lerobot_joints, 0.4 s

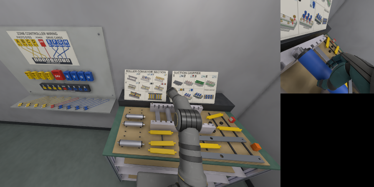R joints 1 46 -3 66 -38 71 101, 582 -133 137, -1 -1 -100, -1 -100 1, 36, tips 12 15 105, 18 63 105, 4 64 105. Torso joints 578. Base. Camera 28 164 715, 80 5 -60, 6 -100 0
{"j1.pos": 1.4, "j2.pos": 45.7, "j3.pos": -2.5, "j4.pos": 66.0, "j5.pos": -37.9, "j6.pos": 71.2, "j7.pos": 100.9, "grip.pos": 45, "thumb_x.pos": 11.9, "thumb_y.pos": 14.5, "thumb_z.pos": 104.7, "index_x.pos": 18.0, "index_y.pos": 63.1, "index_z.pos": 105.2, "middle_x.pos": 3.9, "middle_y.pos": 63.8, "middle_z.pos": 105.5, "t1.pos": 578.2, "forward.pos": 0.0, "left.pos": 0.0, "turn_left.pos": 0.0}

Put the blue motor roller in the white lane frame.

{"j1.pos": 1.2, "j2.pos": 47.9, "j3.pos": -2.7, "j4.pos": 63.6, "j5.pos": -37.4, "j6.pos": 73.1, "j7.pos": 101.0, "grip.pos": 26, "thumb_x.pos": 14.9, "thumb_y.pos": 39.5, "thumb_z.pos": 97.7, "index_x.pos": 17.3, "index_y.pos": 46.9, "index_z.pos": 101.2, "middle_x.pos": 3.3, "middle_y.pos": 54.3, "middle_z.pos": 102.9, "t1.pos": 578.5, "forward.pos": 0.0, "left.pos": 0.0, "turn_left.pos": 0.0}
